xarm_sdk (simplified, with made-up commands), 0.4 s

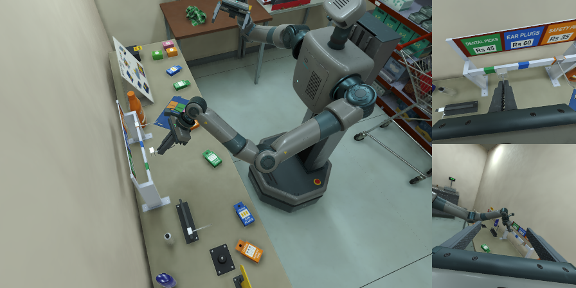R 412 -311 474, 56 82 -7, 81 -54 22, 128. L 858 77 217, 65 0 -76, 0 -100 0, 3. Base. Camera 839 711 1093, -19 -55 -81, -94 34 0
right.set_servo_cartesian([412.3, -310.6, 474.3, 107.6, -76.5, 128.6])
right.set_gripper_position(850)
left.set_servo_cartesian([858.1, 76.7, 216.6, 179.9, -40.7, 0.2])
left.set_gripper_position(22)
base.move(0.0, 0.0, 0.0)

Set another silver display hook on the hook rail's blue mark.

right.set_servo_cartesian([412.2, -310.9, 474.3, 107.8, -76.4, 128.5])
left.set_servo_cartesian([892.6, 6.7, 226.4, 179.8, -41.1, 0.1])
left.set_gripper_position(2)
